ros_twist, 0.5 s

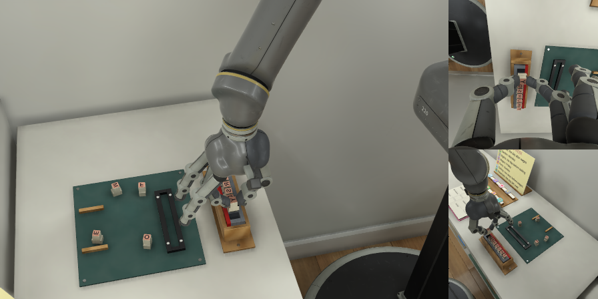R 481 -111 108, 4 -1 -100, 99 -11 4, 9, tips 0 -18 175, 30 97 175, 0 14 177, -30 95 176. Camera 749 579 1001, -24 -65 -72, -94 33 1

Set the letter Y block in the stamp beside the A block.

twist: {linear: {x: -0.007, y: 0.004, z: -0.008}, angular: {x: 0.00, y: 0.00, z: -0.03}}
gripper: {position: 0.000}
thumb: {thumb_x: 0.000, thumb_y: 0.000, thumb_z: 0.000}
index: {index_x: 0.000, index_y: 0.000, index_z: 0.000}
middle: {middle_x: 0.000, middle_y: 0.000, middle_z: 0.000}
ring: {ring_x: 0.000, ring_y: 0.000, ring_z: 0.000}
